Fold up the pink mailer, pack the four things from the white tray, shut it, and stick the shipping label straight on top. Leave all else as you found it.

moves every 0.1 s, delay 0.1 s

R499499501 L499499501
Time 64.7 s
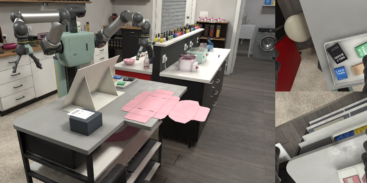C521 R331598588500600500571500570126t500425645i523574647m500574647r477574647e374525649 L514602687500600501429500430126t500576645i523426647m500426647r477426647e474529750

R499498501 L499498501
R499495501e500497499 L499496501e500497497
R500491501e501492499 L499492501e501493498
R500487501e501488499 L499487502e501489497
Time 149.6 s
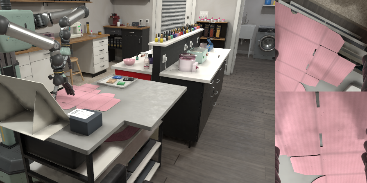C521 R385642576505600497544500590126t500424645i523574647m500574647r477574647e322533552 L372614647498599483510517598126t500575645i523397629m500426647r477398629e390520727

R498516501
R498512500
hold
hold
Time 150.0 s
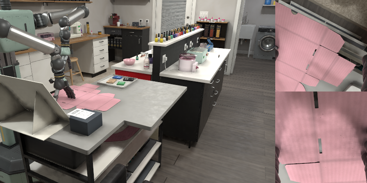C521 R385646576506600498544500590126t500424645i523575646m500574647r477574647e323536553 L372614647498598483510517598126t500575645i523397629m500426647r477398629e390520727

hold
R498511500
R498517500m500499500
R498518500t500501500i500498501
hold
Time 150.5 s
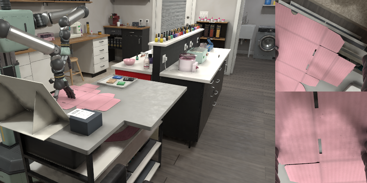C521 R385647576506600498544499590126t500423644i523575646m500574647r477574647e323536553 L371614647499598483510517598126t500575645i523397629m500426647r477398629e390520726

Rt500502501i500498501
Rt500503501
Rt500504502i500498501 L500500499500499500500t500498500m500502500
L498505498498495499500t500495500m500505500
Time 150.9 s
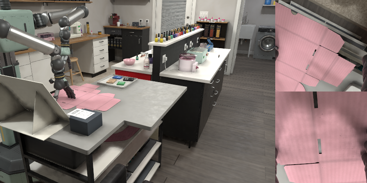C521 R385647576506600499544499590126t500422644i523575646m500574646r477574647e323537553 L371614647499598483510517598126t500575645i523397629m500426647r477398629e390520726

Rt500505502 L497510497496491499500t500492499m500508500
L497512496496489499500t500490499m500510500
Rt500506503i500497502 L497512496496489499500t500490499m500511500
L496512496495489498500t500491500m500511500
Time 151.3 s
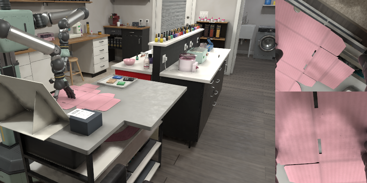C521 R385647576506600499544499590126t500422643i523575646m500574646r477574647e323537553 L370618646503598478497522598112t500566645i523397629m500436647r477398629e391525727

Rt500507503 L497513496495488498500t500493500m500511500
Rt500507503 L496513496495489499500t500494500m500511500
L496512495495489499500t500494500m500511500
Rt500508504i500496502 L497512496496489498500t500493499m500511496
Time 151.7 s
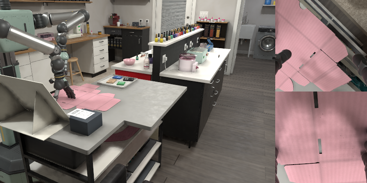C521 R385647576505600499544499590126t500423644i523575646m500574646r477574647e323537553 L368625644510595471479530593089t500557645i523397629m500451647r477398629e391530726

L496513496496489498500t500492500m500511492
L496512496495489498500t500492500m500511488e502510492
Rt500509504i500495502 L496512496495489499500t500491498m500510487e503508490
Rt500509503 L497513496496489499500t500491495m500510491e503512489
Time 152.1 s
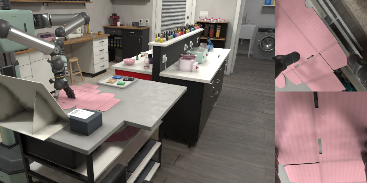C521 R385647576505600499544499590126t500423645i523575646m500574646r477574647e323537553 L367629642517593468467536587069t500550645i523397629m500464638r477398629e392534722

L496513496496488499500t500491492m500510495e502514487
L496513496495488498500t500491489m500503498e502514486
Ri500494502m500498501 L496513496495489498500t500490487m500503499e501512485
Rt500510504 L496513495495489498500t500490490m500502500e501513482
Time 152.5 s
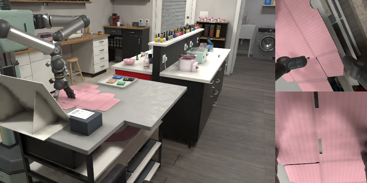C521 R385647576505600499544499590126t500423644i523575646m500575646r477574647e323537553 L365635641525590465453543577047t500538637i523397629m500473630r477398629e393540716

L496513495496489498500t500491494e500515480
Rt500511504i500493503 L496513496496489499500t500493498e499514480
L497513496495489498500t500502504i500501501m500506498r500501501e498518481
L500519497494493496500t500498501i500501500m500501500r500499500e497528498
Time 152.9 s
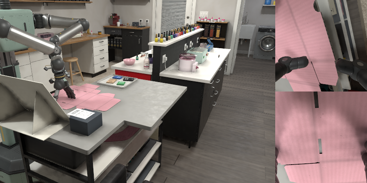C521 R385647576506600498544499590126t500423644i523576646m500575646r477574647e323537553 L363641639534587464441550563035t500528628i523397629m500476630r477398629e393547708

Ri500492503 L502522496493498494500
Rt500512505 L503523499494500494500i500499499m500498501e496525526
Ri500491503 L503518499494501495500i500496496e497511524
Rm500497501 L503515499495501495500i500496496e501497508
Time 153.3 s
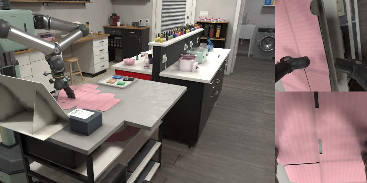C521 R385647576505600498544499590126t500423644i523576646m500575646r477574647e323537553 L364649638541581458443559558034t500527629i523401632m500476630r477397629e391557715

Rt500513505i500491504 L508511497496500496500t500499500e503492500
Rr500501500 L514506494497500497500i500496497e501494501
Ri500490504 L517502492e499500508
Rt500514505i500490504 L517500491e499503511
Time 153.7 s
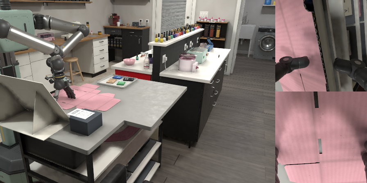C521 R385647576506600498544499590126t500423644i523576646m500574646r477574647e323537553 L368654637545577454447564555033t500527629i523399631m500476630r477397629e391556717

Rr500499500 L513497491502501503500i500499499e498506511
Ri500489504r500499500 L509493493505501506500e497509510
L508490496507500507500e498507503
Rt500515505 L509487497508499507500
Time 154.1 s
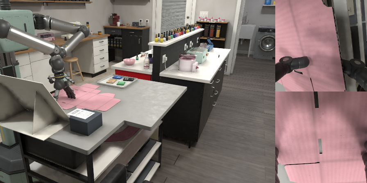C521 R385647576505600498544499590126t500423644i523576646m500574646r477574646e323537553 L373652634541581457444559558033t500527629i523397629m500476630r477397629e390559720

L510485495508499507500
Ri500488505m500497502 L512483493509500508500t500498499
L515482492510500510500t500496498
Rt500515505i500487505 L520482489511499510500t500494498
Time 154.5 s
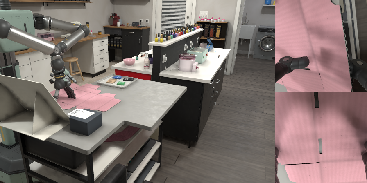C521 R386647576506600498545499589126t500423644i523576646m500575647r477574646e323537553 L377645632529591469437542565037t500531630i523397629m500476630r477397629e392554715

R496518501i500486505 L523485486510500509500t500493497
Rt500515505m500496501 L517490489506500506500t500492497
Ri500485505 L509496493
Rt500516506m500496501 Lt500492497
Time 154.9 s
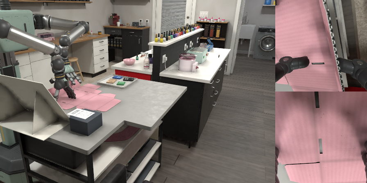C521 R386647576506600498545499589126t500424644i523576646m500574647r477574646e323537553 L383642630520596479433529569035t500529629i523397629m500476630r477397629e392549710

Ri500484505 Lt500492498
hold
Ri500484505 Lt500492497
Lt500492497
